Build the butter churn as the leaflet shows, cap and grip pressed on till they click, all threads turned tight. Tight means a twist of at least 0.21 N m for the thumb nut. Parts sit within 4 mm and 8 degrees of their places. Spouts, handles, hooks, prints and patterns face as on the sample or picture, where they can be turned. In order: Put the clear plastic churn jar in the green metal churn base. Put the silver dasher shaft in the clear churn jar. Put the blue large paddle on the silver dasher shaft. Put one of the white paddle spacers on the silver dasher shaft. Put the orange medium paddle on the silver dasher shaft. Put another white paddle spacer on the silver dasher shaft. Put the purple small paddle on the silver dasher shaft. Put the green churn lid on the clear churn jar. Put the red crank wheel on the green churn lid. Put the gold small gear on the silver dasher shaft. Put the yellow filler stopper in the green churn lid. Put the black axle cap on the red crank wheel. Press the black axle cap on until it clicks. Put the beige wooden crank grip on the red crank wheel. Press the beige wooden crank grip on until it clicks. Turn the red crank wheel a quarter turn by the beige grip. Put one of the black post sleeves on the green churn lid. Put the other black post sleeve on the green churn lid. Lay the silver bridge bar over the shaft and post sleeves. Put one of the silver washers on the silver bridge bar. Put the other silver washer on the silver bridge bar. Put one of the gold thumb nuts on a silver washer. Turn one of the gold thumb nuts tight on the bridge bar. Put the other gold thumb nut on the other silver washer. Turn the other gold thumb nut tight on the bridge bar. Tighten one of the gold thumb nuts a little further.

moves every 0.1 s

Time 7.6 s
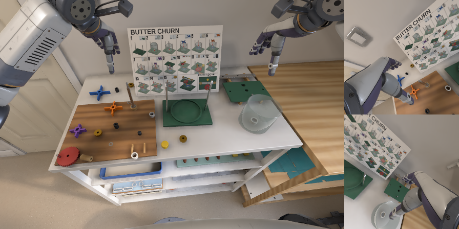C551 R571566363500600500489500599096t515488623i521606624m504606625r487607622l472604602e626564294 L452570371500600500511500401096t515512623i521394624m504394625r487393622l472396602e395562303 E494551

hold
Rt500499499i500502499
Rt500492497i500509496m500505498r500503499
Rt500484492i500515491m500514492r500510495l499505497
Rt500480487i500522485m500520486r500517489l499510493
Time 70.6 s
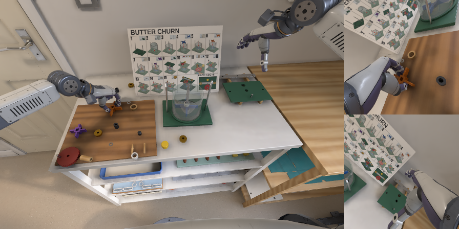C551 R572576382500600500477500597096t515467610i521626611m504626612r488626609l470622588e625556297 L434627368500600499437500422023t515472624i523434625m507435625r490460561l479461555e375569281 E494551

Lt500495499i500503500m499504499r500500497l500500498
L500499500t500497500i500501500m499503500l500500498
L500494500t500498500m499502500r500499498l500499499
L501487500t500498500i501500500r500498500
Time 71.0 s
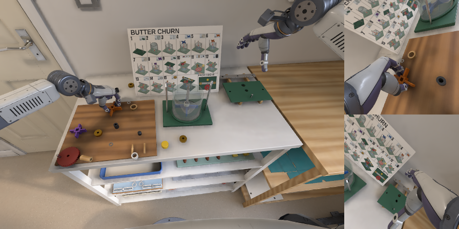C551 R572576382500600500477500597096t515467610i521626611m504626612r488626609l470622588e625556297 L434626368500600499437500422025t515474624i523434625m506435626r490460559l479460553e375569281 E494551

L505476500t500499500r500499501l500499501
L511467500m500501500r500500503l500500502
L522457499l500501503e503482509
L533454499500501500500t501499500r500501503e507480514
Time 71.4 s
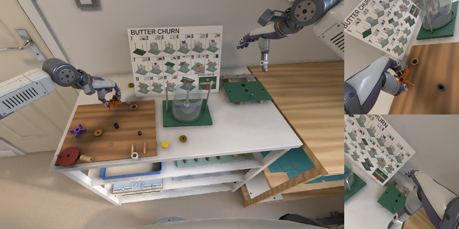C551 R572576382500600500477500597096t515467610i521626611m504626612r488626609l470622588e625556297 L437617368500600500438500422026t515475625i524434626m506435626r490459561l479460555e375564283 E494551

L541453499
L546455499500501500500l501500501
L548458498r499500501
L550460498500501500500l500500501
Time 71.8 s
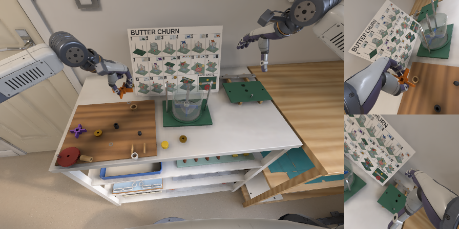C551 R572576382500600500477500597096t515467610i521626611m504626612r488626609l470622588e625556297 L455597368500600500437500423026t515475625i524434626m506435626r490460563l479461557e381557292 E494551

L552463498r500500501l500500501e527480528
L553466498500501500500e532478528
L555469498e533479526
L557471498500501500500
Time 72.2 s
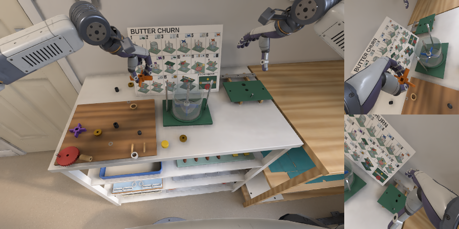C551 R572575382500600500477500597096t515467610i521626611m504626612r488626609l470622588e625556297 L476582367500600500436500423026t515475625i524434626m506435626r490460564l479461558e393548303 E494551

L558475498
L559481497500501500500
L560488497
L558496498e544490517
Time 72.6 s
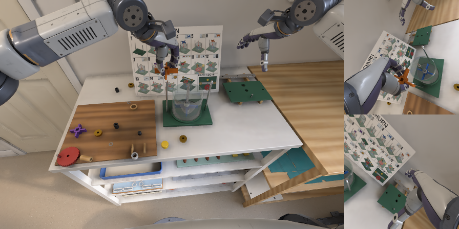C551 R572576382500600500477500597096t515467610i521626611m504626612r488626609l470622588e625556297 L497575366500600499435499424026t515475625i524434626m506435626r490460564l479461558e411543312 E494551

L550510498501501500500e537498513
L538520498e528504509
L523524499500501499500
L512521500
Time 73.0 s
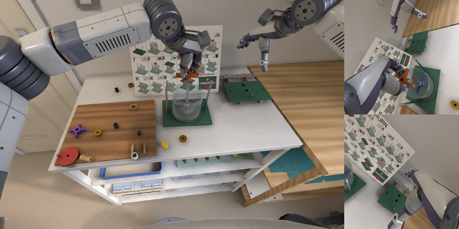C551 R572576382500600500477500597096t515467610i521626611m504626612r488626609l470622588e625556297 L515579365499600500434500425026t515475625i524434626m506435626r490460564l479461558e423544316 E494551

L504513500
L501506499
hold
hold
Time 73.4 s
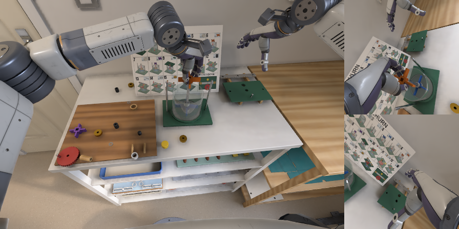C551 R572575382500600500477500597096t515467610i521626611m504626612r488626609l470622588e625556297 L517584365500600500434500425026t515475625i524434626m506435626r490460564l479461558e424546317 E494551

hold
L501509502500502500500
L501518503500504501500
L501528502
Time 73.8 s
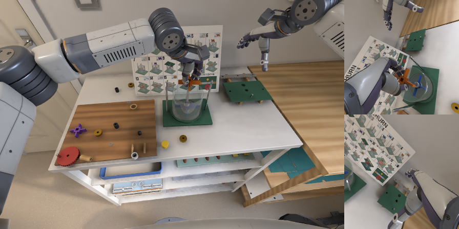C551 R572575382500600500477500597096t515467610i521626611m504626612r488626609l470622588e625556297 L517587366500600500432500427026t515475625i524434626m506435626r490460564l479461558e424548317 E494551

L501532501
L500537499
L499537499
L499535499e498515499
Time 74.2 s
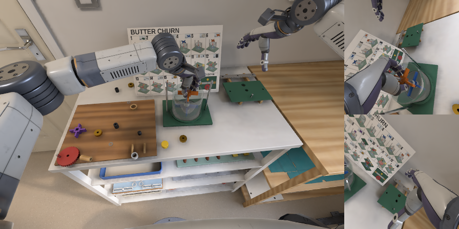C551 R572576382500600500477500597096t515467610i521626611m504626612r488626609l470622588e625556297 L517600366499600500431499427026t515476625i524434626m506435626r490460564l479461558e424555317 E494551

L500533499
L500524500
L500515500t500499500m500500499
L500506500m500500499
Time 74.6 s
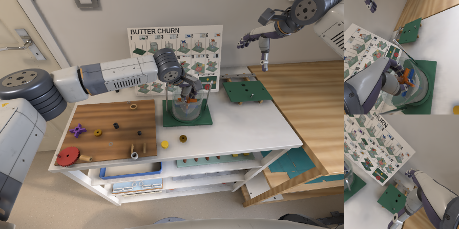C551 R572575382500600500477500597096t515467610i521626611m504626612r488626609l470622588e625556297 L517611366499600500431499427027t515476625i524434626m506435625r490460564l479461558e423560317 E494551

Lt500501500i500499500m500499500
Lt500503500i500496500m500497501
Lt500506500i500494500m500495501
Lt500507500i500492500m500491500r500500501l500500501
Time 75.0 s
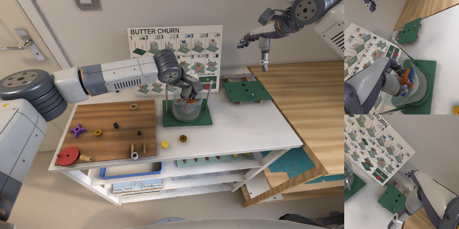C551 R572575382500600500477500597096t515467610i521626611m504626612r488626609l470622588e625556297 L517611366499600500431499427035t515480625i524429626m506431626r490460564l479461558e423560317 E494551

Lt500503500i500495500
Li500498500m500496500r500500502l500500501
Lt500499500m500498500l500500501
hold
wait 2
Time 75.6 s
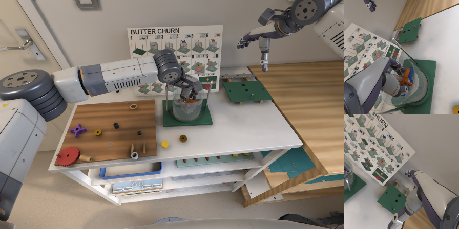C551 R572575382500600500477500597096t515467610i521626611m504626612r488626609l470622588e625556297 L517611366500600500431500427040t515481625i524426626m506427626r490460566l478461559e423560317 E494551

L501491501
L501481501m500498500
L501470500
L500465499
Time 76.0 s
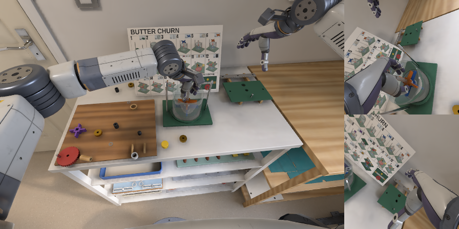C551 R572575382500600500477500597096t515467610i521626611m504626612r488626609l470622588e625556297 L517605366500600500431500427041t515481625i524426626m506425626r490460566l478461559e424557317 E494551

L500460500
L499459500t500493500i500506500m500505500e500477500
L499461499500501500500e501477500
L496465496m500506500e496478498
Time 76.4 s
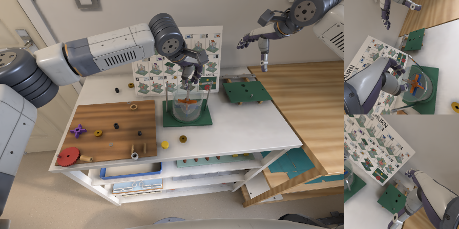C551 R572576382500600500477500597096t515467610i521626611m504626612r488626609l470622588e625556297 L517588365500600500431500428031t515476625i524431626m506429626r490460566l478461559e424549317 E494551

L490476489500502500500t500494498i499503499m500503499e488488496
L481486481500504500500t500499500i500501500m500502500e477495493
L471501471500506500500e463505488
L464512463500508500500e454511483
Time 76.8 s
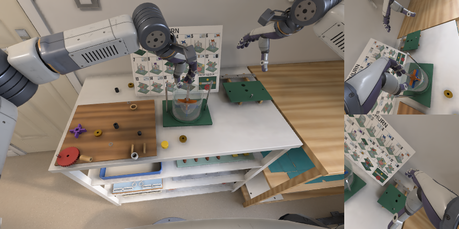C551 R572576382500600500477500597096t515467610i521626611m504626612r488626609l470622588e625556297 L509584357500600501427500432027t515474625i524432626m506432625r490460566l478461559e415546314 E494551

L461522459499509500500t500501500e452514479
L460526459499509500500
L461531459499509500500
L462532460499508500500
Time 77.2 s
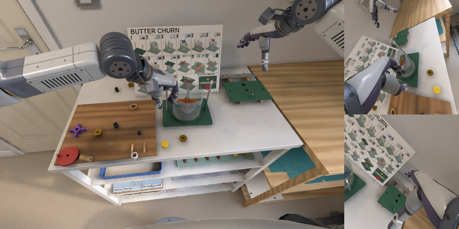C551 R572575382500600500477500597096t515467610i521626611m504626612r488626609l470622588e625556297 L493594340500600501419500441027t515474625i524432626m506432626r490460566l478461559e396552305 E494551

L462534460499508500500
L463534461500508500500
L463536461500509500500
L465536463499508500500e466512458
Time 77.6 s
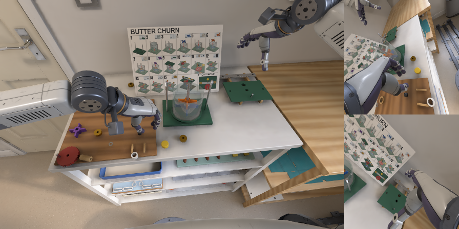C551 R572575382500600500477500597096t515467610i521626611m504626612r488626609l470622588e625556297 L479607325500600501413501451027t515474625i524432626m506432626r490460566l478461559e380560290 E494551

L467536465499508500500
L470533468499507500500
L477527475499505501500
L484519484500503501500
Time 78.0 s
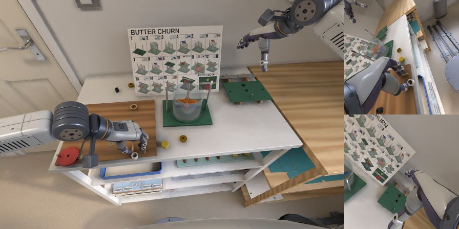C551 R572576382500600500477500597096t515467610i521626611m504626612r488626609l470622588e625556297 L468620314500600500409500458027t515474625i524432626m506432626r490460566l478461559e370564275 E494551

L493510492
hold
L500500500
hold
hold
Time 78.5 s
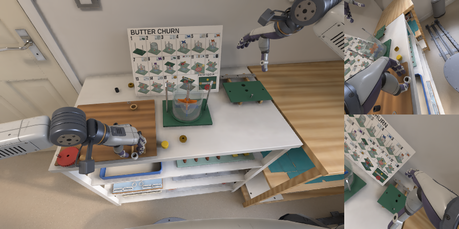C551 R572576382500600500477500597096t515467610i521626611m504626612r488626609l470622588e625556297 L466622312500600500409500459027t515474625i524432626m506432626r490460566l478461559e369565272 E494551

L500508501
L501515501
L501517500
L500512500
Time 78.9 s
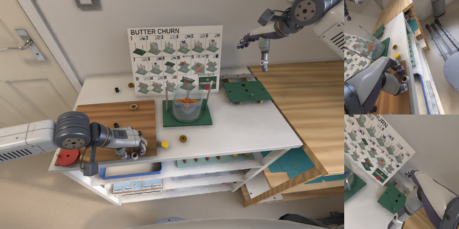C551 R572576382500600500477500597096t515467610i521626611m504626612r488626609l470622588e625556297 L467627312500600500409500459027t515474625i524432626m506432626r490460566l478461559e369567272 E494551

L500507500
L500503500
hold
Lt500495500i500504500m500505500
Lt501487497i499506499m500506498r500500499l501500499
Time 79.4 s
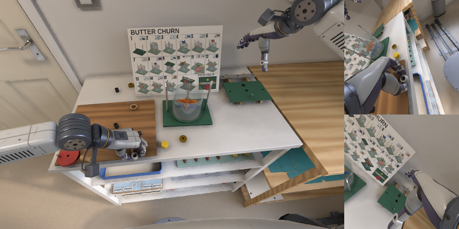C551 R572576382500600500477500597096t515467610i521626611m504626612r488626609l470622588e625556297 L467628312500600500409500459026t515474625i524433626m506433626r490460566l478461559e369568272 E494551

Lt503469489i498516495m499515494r500500497l501500498
Lt506457477i497523491m499521489l501500497
Lt504466483i497520492m499517492r500500497
Lt502475489i497516494m499513494r500500497l501500497
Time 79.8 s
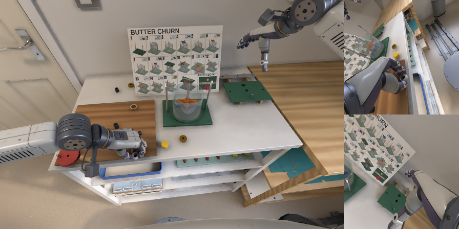C551 R572576382500600500477500597096t515467610i521626611m504626612r488626609l470622588e625556297 L467628312500600500409500459013t516465623i525437625m507437624r490460563l479461557e369568272 E494551

Lt501482493i497511496m499510496
Lt501487496i498509498m501507498r500500497l500500498
Lt500491498i499506499m501504499r500500497l500500498
Lt500495498i499504499m500503499l500500498
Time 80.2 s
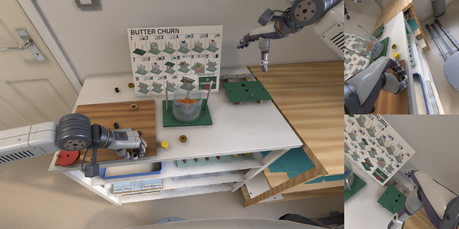C551 R572576382500600500477500597096t515467610i521626611m504626612r488626609l470622588e625556297 L467628312500600500409500459015t516467624i524437625m506437625r491460560l479461554e369568272 E494551

L500497500t500497499i500502499m500501500r499499498l500499498
L500492500t500498499m500501500
L502483503t500497499r499498500l500499500
L506475507t500493498i499504499m500503499
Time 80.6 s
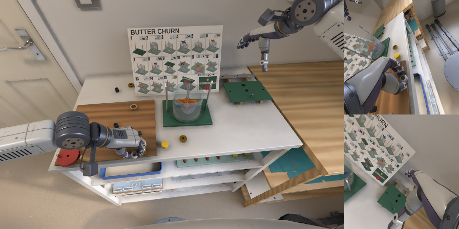C551 R572576382500600500477500597096t515467610i521626611m504626612r488626609l470622588e625556297 L467625313500600500409500459017t515468624i524436625m506437625r490459558l479460552e369567272 E494551

L514468515t501487496i499507498m500505497r500498499l500499500
L523464525t501484495i499508498m500507497l500499499e518485534
L531462534r500499498
L536462539t501484495i498509498m500507498
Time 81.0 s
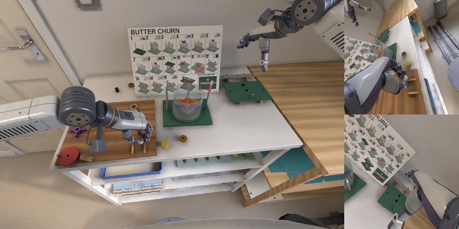C551 R572575382500600500477500597096t515467610i521626611m504626612r488626609l470622588e625556297 L475611322500600500409500459015t515467623i524437625m506437624r490457557l478458552e375561284 E494551

L537464540l500500499
L538466540t502487496i498508498
L538468541t501490497i499506498m500505498
L539469542t501493499i499504499m500503499e543482535
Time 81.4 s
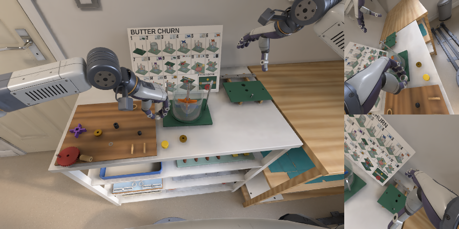C551 R572575382500600500477500597096t515467610i521626611m504626612r488626609l470622588e625556297 L490597337499600500409499459015t515467624i524437625m506438625r490457556l478458551e391556300 E494551

L539471543t500496499i500503499m500502499
L540473543t500497499i500502499m500501499l501500501
L539477542t500498499r500501502l501500502
L538481542t501498500i499501500m499500500r500501503l501501503
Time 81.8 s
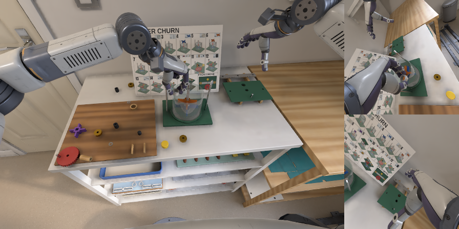C551 R572575382500600500477500597096t515467610i521626611m504626612r488626609l470622588e625556297 L505586354499600499409499459017t515469624i524437625m506437624r490457557l478459552e409550312 E494551

L532489536t501496499i499502500m500501500r500501503
L523499526t501491498i499504499m500503499
L513504515t501489497i499506498m500504499r500500499l500500499
Lt501492498i499505498r500499498l500499498
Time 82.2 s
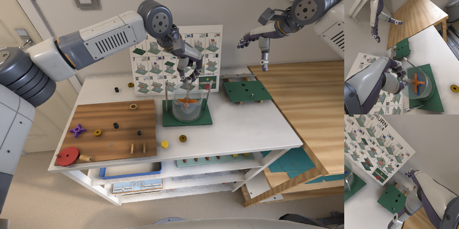C551 R572575382500600500477500597096t515467610i521626611m504626612r488626609l470622588e625556297 L515584365499600500409499459016t515468624i524437625m506437625r490458559l479459554e423549317 E494551

L500501502t500495499i499504499m500502500r500499497
Lt500496499i500503499
Lt500497499m500501499
L500501500t500498499i500502499m500500499r500501501l501501501
